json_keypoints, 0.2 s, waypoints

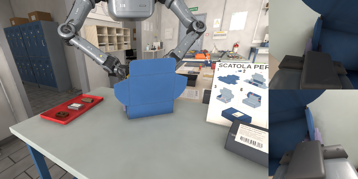R 410 -128 33, 44 0 -90, 0 -100 0, 13. L 411 117 23, 42 0 -91, 0 -100 0, 13. Base. Camera 1039 -203 377, -92 18 -35, 20 98 -4
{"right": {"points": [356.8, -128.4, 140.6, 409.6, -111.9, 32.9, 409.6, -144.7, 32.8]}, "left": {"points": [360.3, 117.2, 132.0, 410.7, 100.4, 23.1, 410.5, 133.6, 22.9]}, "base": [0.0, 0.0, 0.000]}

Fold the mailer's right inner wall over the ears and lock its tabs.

{"right": {"points": [356.2, -129.8, 126.3, 408.8, -115.3, 18.4, 408.5, -145.2, 18.4]}, "left": {"points": [356.0, 118.8, 121.6, 408.9, 106.1, 14.0, 408.9, 129.9, 13.8]}, "base": [0.3, 0.1, 0.000]}
